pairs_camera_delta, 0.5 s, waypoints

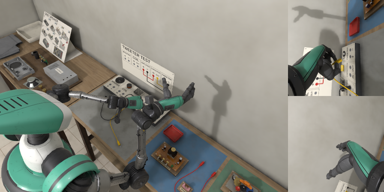R 139 -53 877, 24 -79 57, 97 21 -12, 96, tips 15 -12 123, 21 106 124, 4 106 125, -13 107 122, -28 104 102. L -23 65 1306, 21 11 97, -98 2 21, 2, tips 18 -34 106, 19 -57 108, 7 -45 64, -10 -43 57, -22 -41 52. Base. Camera 1940, 1 -68 -73

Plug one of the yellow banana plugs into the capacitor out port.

R: position x=+0 y=+0 z=+0 | L: position x=+26 y=-33 z=+46 rotation rx=+20.6 ry=+6.3 rz=+7.0 grip=-1 thumb thumb_x=+0 thumb_y=-7 thumb_z=-3 index index_x=+1 index_y=+7 index_z=-4 middle middle_x=+0 middle_y=+0 middle_z=-1 ring ring_x=-1 ring_y=+0 ring_z=-1 little little_x=+0 little_y=-1 little_z=-1 | base forward=+0 left=+0 turn_left=+0.0
